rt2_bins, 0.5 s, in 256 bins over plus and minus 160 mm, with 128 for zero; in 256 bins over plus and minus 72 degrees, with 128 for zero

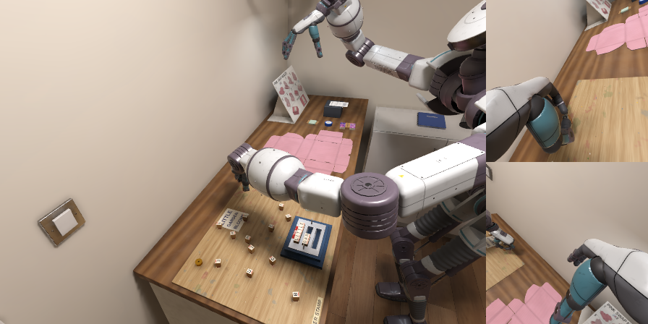R 621 -311 1375, 0 0 -100, 100 0 0, 119, tips 21 -14 152, 30 130 154, 6 130 155. L 852 60 927, 0 0 -100, -46 89 0, 2, tips 24 -41 133, 27 -74 135, 8 -54 84. Base. Camera 642 915 1644, 19 -81 -56, -98 -18 -8

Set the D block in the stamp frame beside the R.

0 128 128 128 128 128 128 0 128 128 128 128 128 128 128 128 128 56 185 147 126 126 160 255 128 128 128 128 128 128 128 127 125 128 128 128
